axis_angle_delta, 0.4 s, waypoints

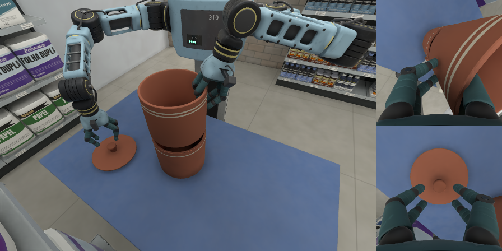R 551 -271 102, 0 0 -100, -68 73 0, 52, tips 19 -34 131, 19 34 131, -19 34 131, -19 -34 131. L 449 93 281, 15 -29 -95, 44 -84 32, 1, tips 18 9 130, 19 -8 130, -19 -8 130, -19 9 130. Base. Camera 838 194 596, -64 -26 -72, -33 94 -5

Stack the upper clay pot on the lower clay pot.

right position: -0.1 0.0 0.1; gripper: 5.2; thumb: 0.0 0.0 0.1; index: 0.0 0.0 0.0; middle: 0.0 0.0 0.0; ring: 0.0 0.0 0.0
left position: -0.1 -0.1 -2.3; rotation: -0.95 -0.32 -0.01 1.7; gripper: 0.0; thumb: 0.1 -2.9 -1.9; index: 0.0 4.1 -3.4; middle: 0.0 3.9 -3.2; ring: 0.0 -4.0 -3.4
base: 0.0 0.0 0.0
